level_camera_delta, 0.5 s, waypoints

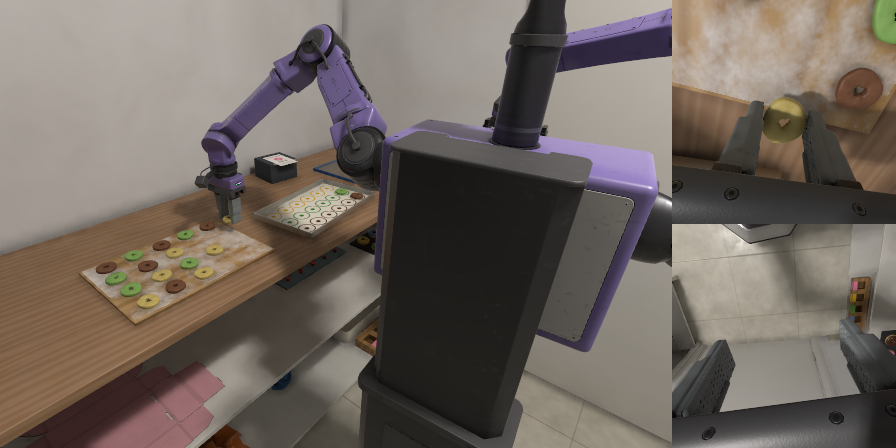R 384 267 830, 0 100 0, -82 0 57, 94. L -284 480 963, 0 100 0, -83 0 56, 37. Base. Camera 534, 1 46 89, 100 -2 0

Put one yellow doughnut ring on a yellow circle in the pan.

R500500500500500500500 L631488668500500500499 B500500500
